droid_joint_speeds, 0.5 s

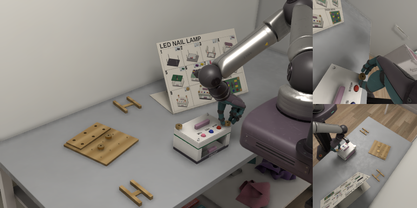R joints 53 80 57 120 76 -94 -8, 373 -120 113, 0 0 -100, -24 -97 0, 23, tips 16 27 124, 23 65 125, 6 65 125, -10 43 56, -22 42 50. Torso joints 814. Base. Camera -356 961 891, 62 -61 -49, -69 -73 3

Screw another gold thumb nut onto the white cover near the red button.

[0.36, -0.40, -0.52, 0.45, -1.54, 1.09, -1.11, 0.73, 0.000, 0.000, 0.000, 0.000, 0.002, 0.000, 0.000, 0.003, 0.000, 0.000, -0.003, 0.010, 0.000, -0.004, 0.009, 0.002, 0.000, 0.000, 0.000]
